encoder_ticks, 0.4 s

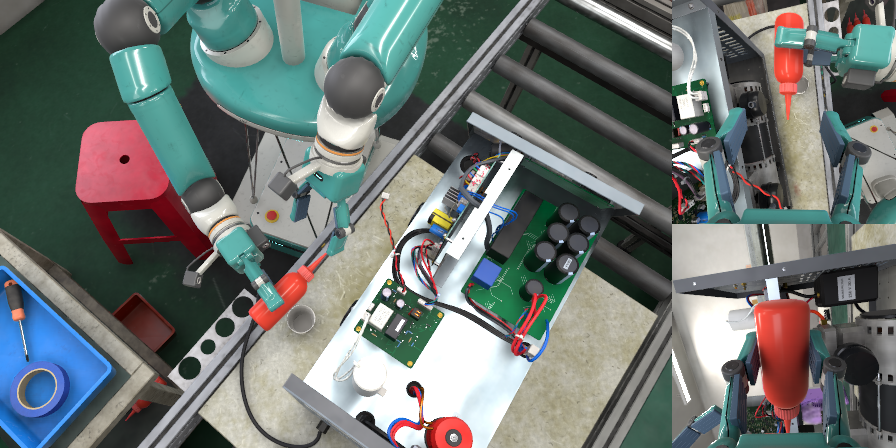R joints -24 60 93 142 52 -78, 620 208 1028, 56 83 2, -8 7 -99, 42. L joints -7 5 102 -24 48 164, 518 242 1132, 49 -6 -87, -45 -87 -19, 70. Torso joints 534. Camera 777 377 1876, -35 -14 -93, -35 94 -1
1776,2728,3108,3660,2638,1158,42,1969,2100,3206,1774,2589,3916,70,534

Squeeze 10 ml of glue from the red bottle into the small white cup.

1853,2859,2978,3598,2663,1141,40,1993,2006,3371,1732,2436,3912,70,534
